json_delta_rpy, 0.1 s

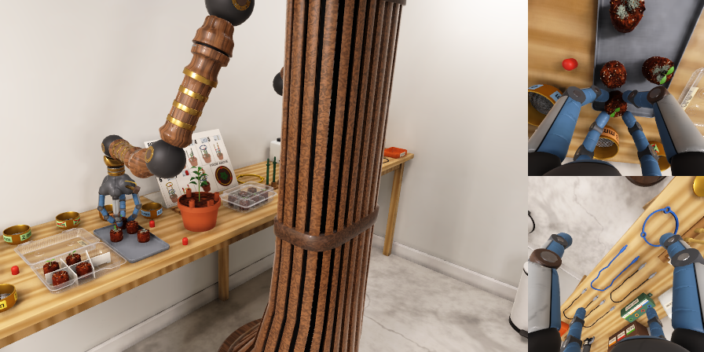R 280 -777 257, 1 0 -100, 100 -7 1, 195, tips 0 -110 179, 109 0 179, 0 109 179, -109 0 179. L 574 349 44, 1 0 -100, -80 60 -1, 41, tips 0 30 179, 31 0 179, 0 -31 179, -31 0 179. Base. Camera -740 989 702, 64 -70 -33, -73 -68 3

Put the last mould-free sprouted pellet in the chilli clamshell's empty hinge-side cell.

{"left": {"grip": 0.12, "thumb": {"thumb_x": 0.0, "thumb_y": 1.2, "thumb_z": -0.8}, "index": {"index_x": 1.7, "index_y": 0.0, "index_z": -0.8}, "middle": {"middle_x": 0.0, "middle_y": -1.0, "middle_z": -0.8}}}
